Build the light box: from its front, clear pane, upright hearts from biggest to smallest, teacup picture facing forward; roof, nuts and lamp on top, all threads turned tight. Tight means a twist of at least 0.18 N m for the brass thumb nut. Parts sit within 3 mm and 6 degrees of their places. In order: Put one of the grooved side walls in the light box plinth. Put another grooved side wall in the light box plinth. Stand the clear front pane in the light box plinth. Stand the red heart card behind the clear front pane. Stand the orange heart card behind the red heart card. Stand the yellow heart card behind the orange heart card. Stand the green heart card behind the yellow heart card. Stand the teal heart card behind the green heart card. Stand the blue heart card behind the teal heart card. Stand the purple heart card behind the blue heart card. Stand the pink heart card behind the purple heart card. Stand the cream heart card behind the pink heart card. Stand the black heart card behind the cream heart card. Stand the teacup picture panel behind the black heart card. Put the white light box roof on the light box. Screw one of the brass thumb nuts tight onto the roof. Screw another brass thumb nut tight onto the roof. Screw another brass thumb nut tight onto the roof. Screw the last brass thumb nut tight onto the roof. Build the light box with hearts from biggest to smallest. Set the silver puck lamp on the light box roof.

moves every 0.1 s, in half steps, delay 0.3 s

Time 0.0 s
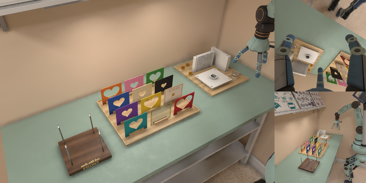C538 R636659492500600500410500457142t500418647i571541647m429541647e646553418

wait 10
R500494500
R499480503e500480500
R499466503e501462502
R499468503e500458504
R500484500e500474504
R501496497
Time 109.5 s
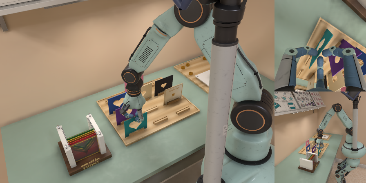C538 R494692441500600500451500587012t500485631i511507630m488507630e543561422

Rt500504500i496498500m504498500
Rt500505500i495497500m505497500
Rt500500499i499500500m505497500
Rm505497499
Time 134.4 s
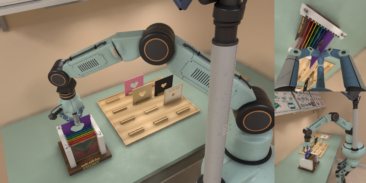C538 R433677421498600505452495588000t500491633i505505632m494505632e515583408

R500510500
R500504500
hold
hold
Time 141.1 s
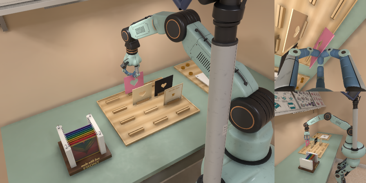C538 R491685517500600500451500587000t500490632i505504632m494504632e541590456

R453444426502500499500
R448454417
R445466414
R444474412
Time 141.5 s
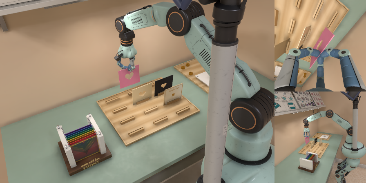C538 R484669507500600501451499587000t500490632i505504632m494504632e541580448

R443476410501502502500
R443478410
R444480412501500502500
R443480410
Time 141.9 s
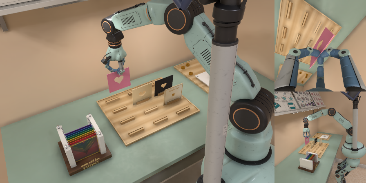C538 R471661485500600502452498588000t500490632i505504632m494504632e537572435

R443480408
R443480410501500502500
R443482410
R443484410
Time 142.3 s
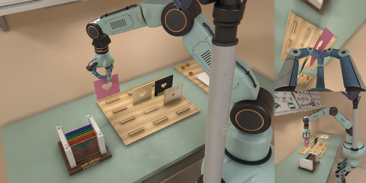C538 R460657468499600503452497588000t500490632i505504632m494504632e534570429

R443490410501500502500
R443494410
R443496408
R443500410500500500500
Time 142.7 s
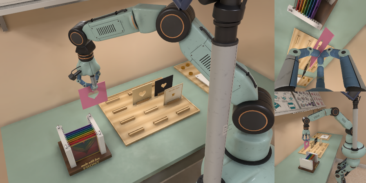C538 R448653449499600504452496588000t500490632i505504632m494504632e529571420

R453502426
R465502445
R483500470501500502500
R495500491
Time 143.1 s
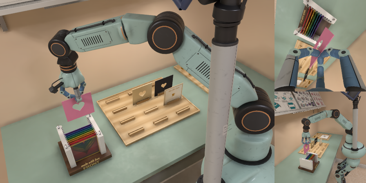C538 R436653429499600505452495588000t500490632i505504632m494504632e521575412

hold
hold
hold
hold
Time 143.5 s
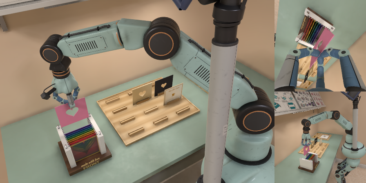C538 R432653424498600505452494588000t500490632i505504632m494504632e518578408

hold
R495518498504500492500
R492534496505500485500
R492534496
R497522499501500497500
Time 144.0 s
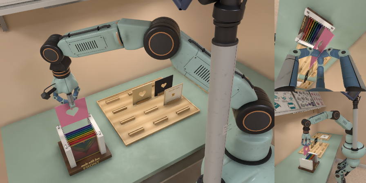C538 R432653424498600505452494588000t500490632i505504632m494504632e518578408

R502514499
R500510500
R496510500
R495508498
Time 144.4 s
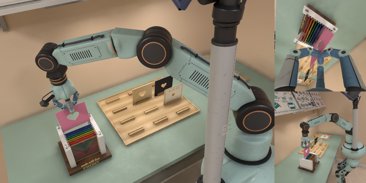C538 R431660424504600507452496588000t500490632i505504632m494504632e513585407

R497510497
R499514498
R505522502499500503500
R508534505496500508500
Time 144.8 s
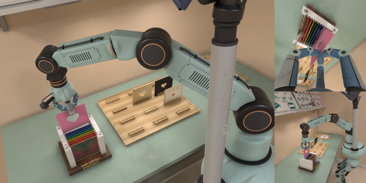C538 R430662423504600507452495588000t500490632i505504632m494504632e513586407

R510548505495500508500
R508560504496500508500
R503566503
R500562500
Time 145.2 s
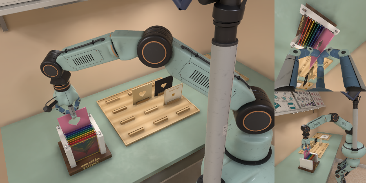C538 R432669424500600505452496588000t500490632i505504632m494504632e514584409

R500550500
R502534499
R502520499
R500510500498500501500
